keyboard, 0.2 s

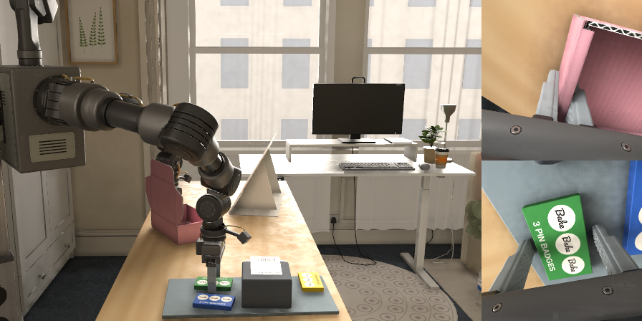R -68 581 1228, 0 100 0, -9 0 -100, 70. L -255 578 1753, 0 100 0, 54 0 -84, 9. Base. Camera 603, 0 20 98, 100 0 0

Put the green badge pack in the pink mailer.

L> x9
